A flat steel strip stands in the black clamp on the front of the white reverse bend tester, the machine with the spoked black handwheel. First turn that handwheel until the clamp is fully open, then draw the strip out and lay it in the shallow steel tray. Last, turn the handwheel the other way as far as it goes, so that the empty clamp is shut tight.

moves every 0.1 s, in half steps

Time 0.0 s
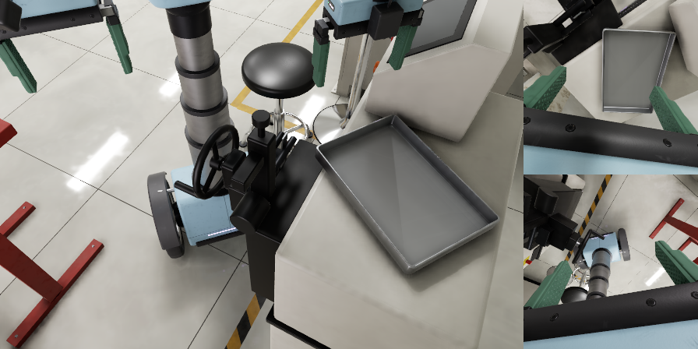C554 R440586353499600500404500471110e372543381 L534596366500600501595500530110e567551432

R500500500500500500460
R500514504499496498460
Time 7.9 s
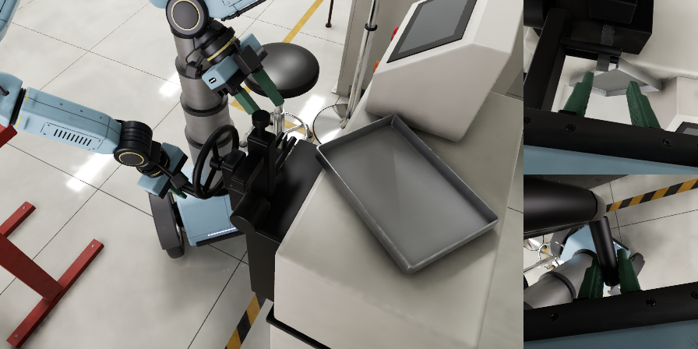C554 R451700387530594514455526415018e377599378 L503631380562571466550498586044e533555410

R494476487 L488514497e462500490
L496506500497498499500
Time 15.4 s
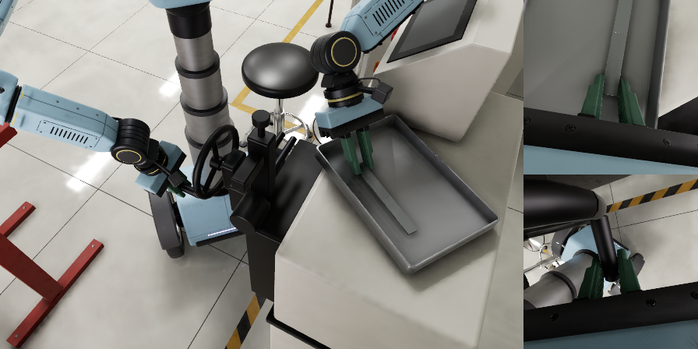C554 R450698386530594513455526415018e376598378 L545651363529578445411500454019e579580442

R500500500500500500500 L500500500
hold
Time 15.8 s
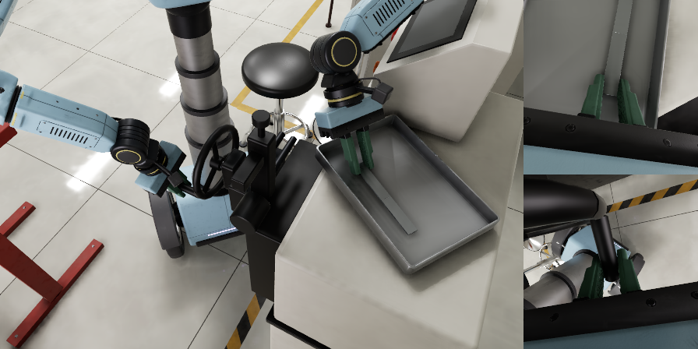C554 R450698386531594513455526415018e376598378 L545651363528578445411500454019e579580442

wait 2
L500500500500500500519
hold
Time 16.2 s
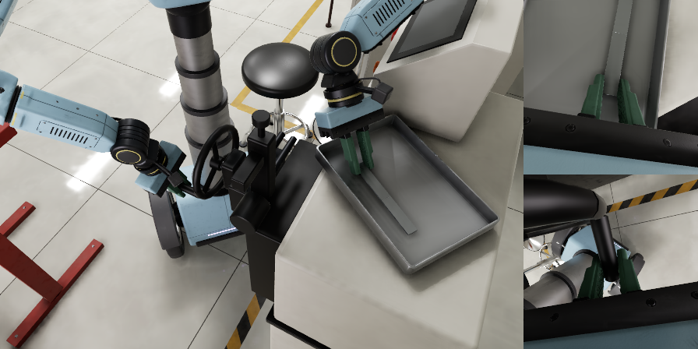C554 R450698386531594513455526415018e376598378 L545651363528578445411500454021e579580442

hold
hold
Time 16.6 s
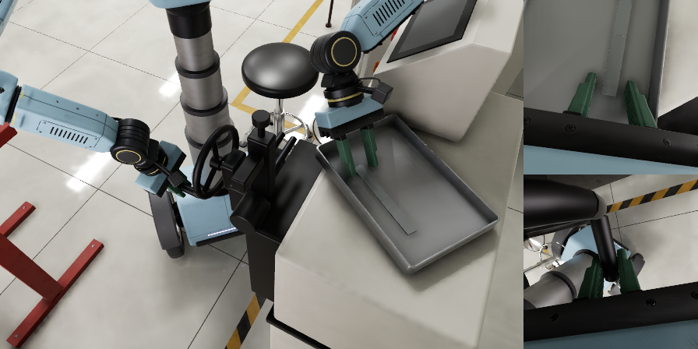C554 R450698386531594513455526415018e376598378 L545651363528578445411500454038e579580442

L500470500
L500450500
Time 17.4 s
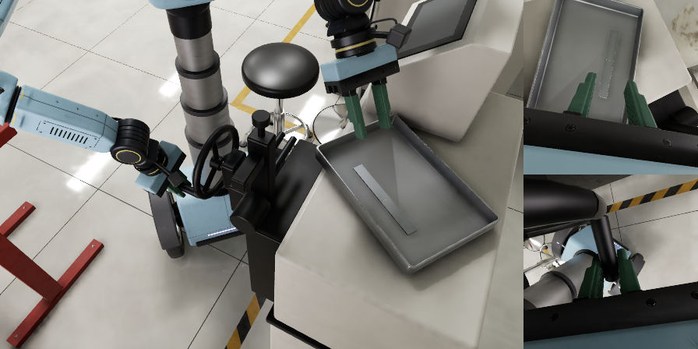C554 R450698386531594513455526415018e376598378 L545623363528578445411499454038e581567446

L502464499e499476503
hold
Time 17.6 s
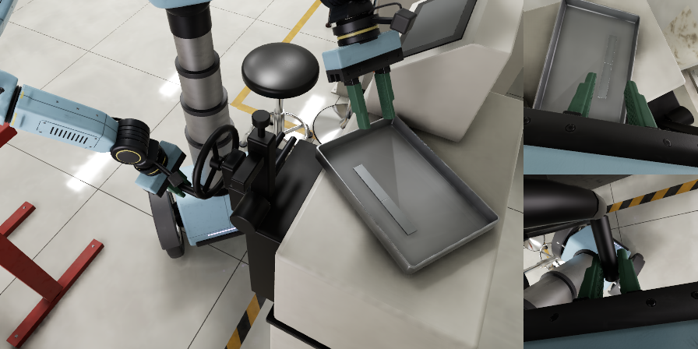C554 R450698386531594513455526415018e376598378 L545619363528578445411499454038e581564447

L500498500
hold
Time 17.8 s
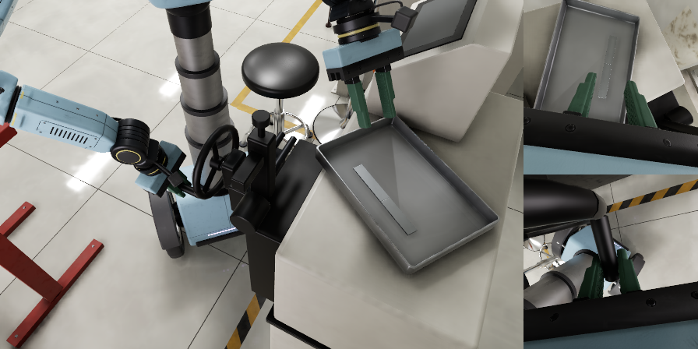C554 R450698386531594513455526415018e376598378 L545618363528578445411500454038e581564447

hold
R505520506
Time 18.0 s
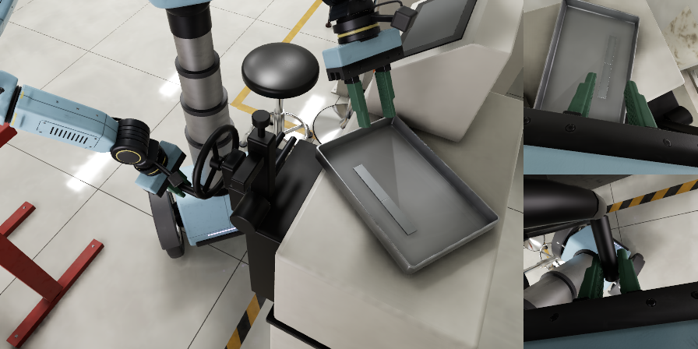C554 R450699387531594513455526415018e376598378 L545618363528578445411500454038e581564447

R510540517
R516552528
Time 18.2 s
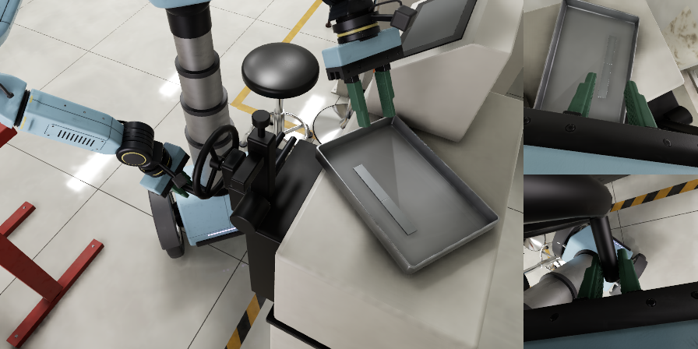C554 R452703390531594514455527415019e378601378 L545618364528578445411499454038e581564447

R522554536
R530548552
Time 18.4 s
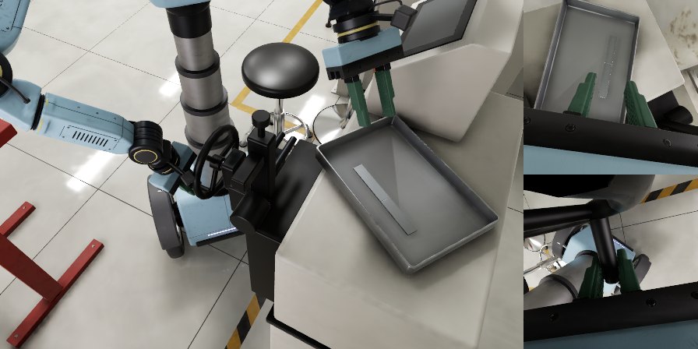C554 R455708395531594513455526415018e381606379 L545618364528578445411499454038e581564447

R534538566
R540518578
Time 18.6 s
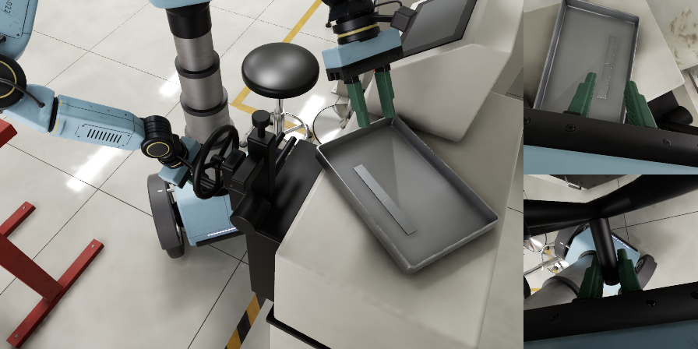C554 R459710402531594513455527415019e384611381 L545618363528578445411500454038e581564447

R543498586
R543470584
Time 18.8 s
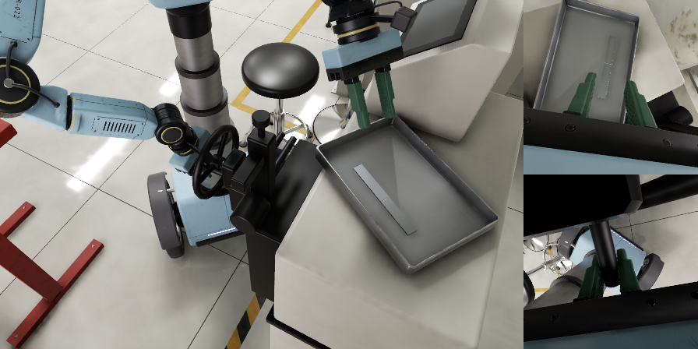C554 R464709411531594513455526415018e387615383 L545618363528578445411500454038e581564447

R537446573
R530428557
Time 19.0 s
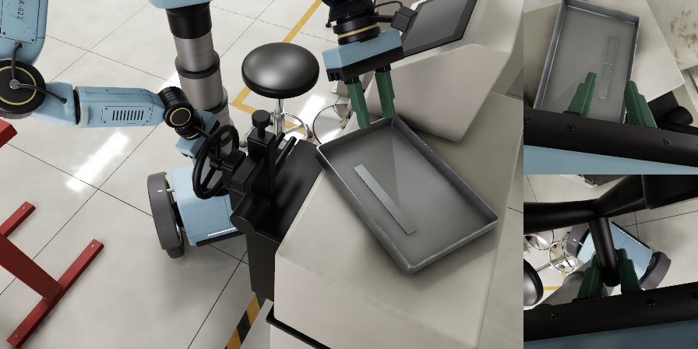C554 R468702418531594513455527415019e389616384 L545618363528578445411500454038e581564447

R521414543
R510406522
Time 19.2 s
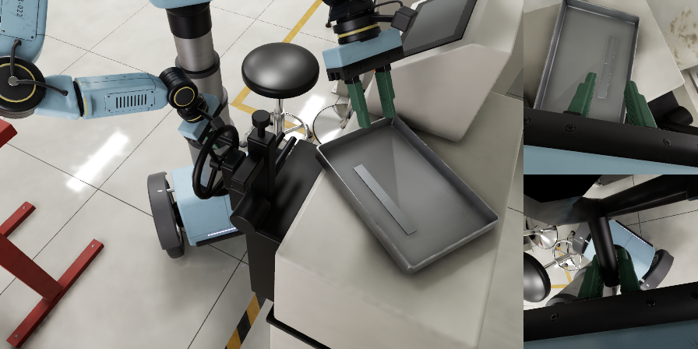C554 R469692422531594513455526415019e390615382 L545618363528578445411499454038e581564447

R501404502
R490408480
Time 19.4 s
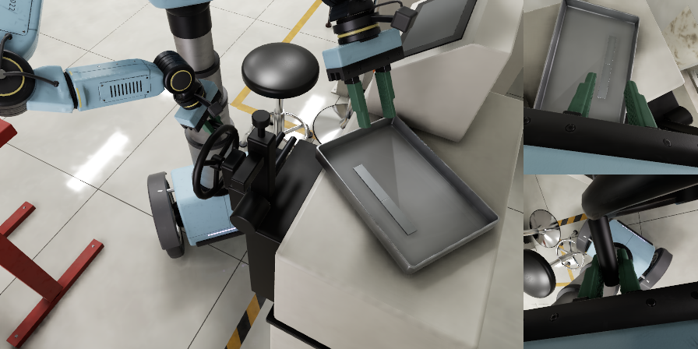C554 R469682421530594513455526415018e390610380 L545618363528578445411500454038e581564447

R480414463
R471428445
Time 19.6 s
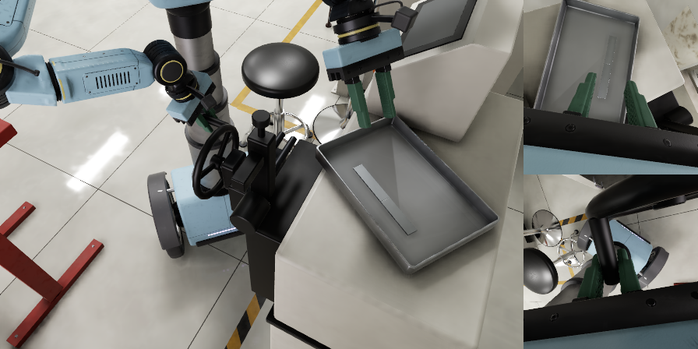C554 R466674416531594513455527415019e386603377 L545618363528578445411499454038e581564447

R464444431
R459466420
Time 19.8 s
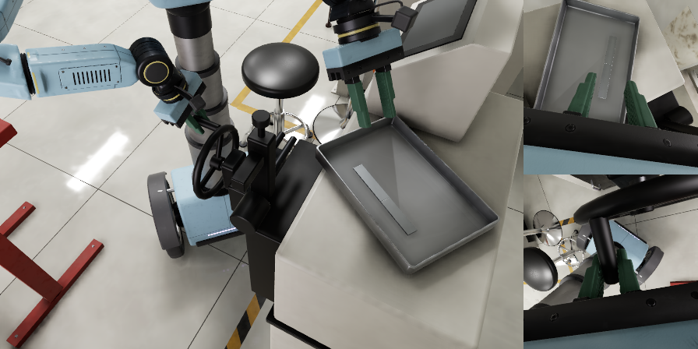C554 R462668408531594514455528415018e379596376 L545618363528578445411499454038e581564447

R457490414
R455516411
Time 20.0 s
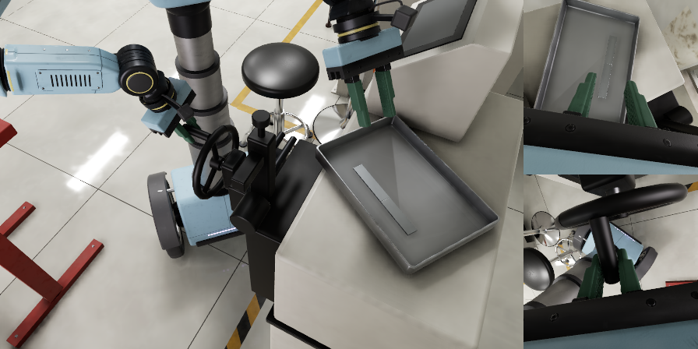C554 R458668400531594514455527415019e373591377 L545618364528578445411499454038e581564447

R456538413
R462558425
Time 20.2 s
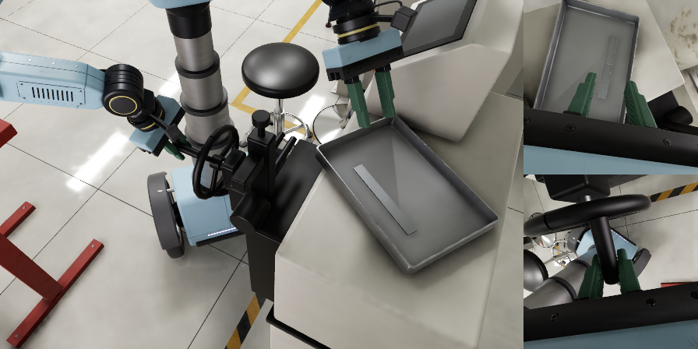C554 R453672391531594514455527415019e368590378 L545618363528578445411500454038e581564447

R469576440
R479590461499500503504
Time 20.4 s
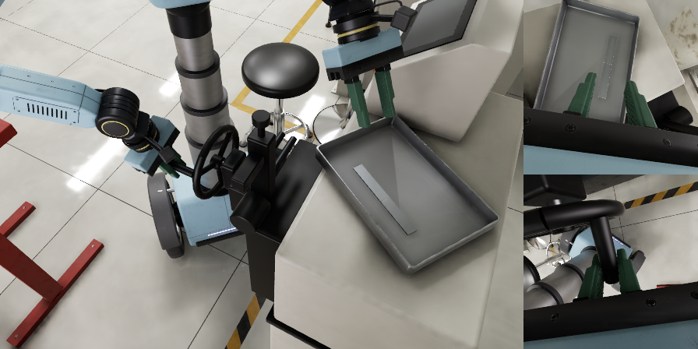C554 R450681385531594513455527415018e367593379 L545618363528578445411499454038e581564447

R490594478e521538503
R499596498
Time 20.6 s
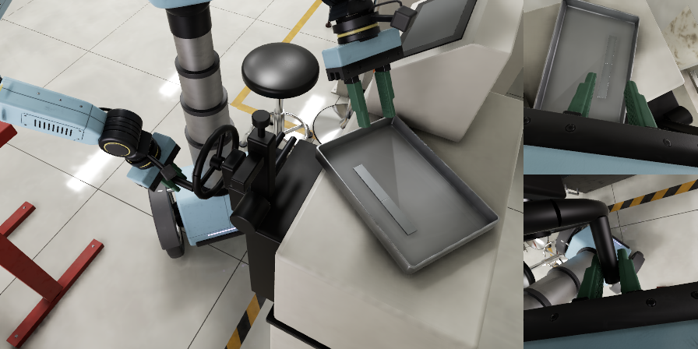C554 R449689384531594514455527415019e369597380 L545618363528578445411500454038e581564447

R510596515
R518586533
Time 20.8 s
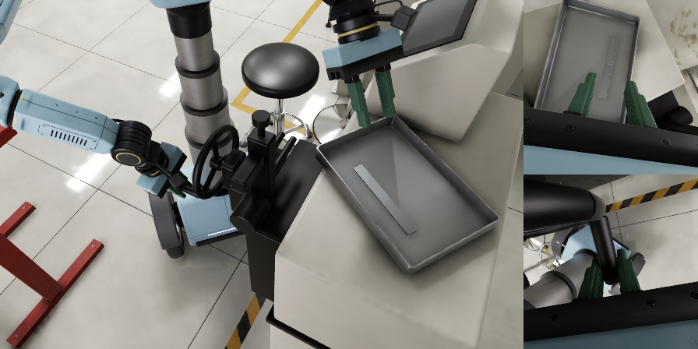C554 R451701388530594514455527415019e373603380 L545618364528578445411499454038e581564447

R525574548
R531560560
